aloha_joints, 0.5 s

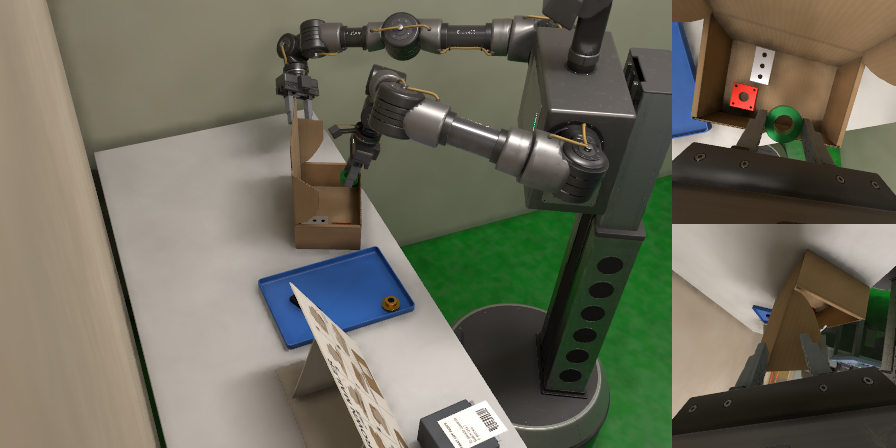R joints 88 9 -127 16 -32 91 10, 699 -158 194, -19 81 -56, -75 -49 -45, 46. L joints 101 -7 -110 86 -72 -5 10, 551 -24 129, 30 4 -95, 11 -99 -1, 47. Torso joints 713. Base. Camera 413 1512 1370, 8 -73 -68, -99 -12 1
[1.761, -0.128, -1.929, 1.499, -1.261, -0.087, 0.169, 0.43, 1.536, 0.159, -2.220, 0.282, -0.559, 1.593, 0.175, 0.42, 0.713, 0.000, 0.000, 0.000]

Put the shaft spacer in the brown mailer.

[1.747, -0.255, -1.927, 1.312, -1.259, -0.036, 0.112, 0.33, 1.535, 0.161, -2.219, 0.283, -0.559, 1.594, 0.173, 0.42, 0.713, 0.000, 0.000, 0.000]
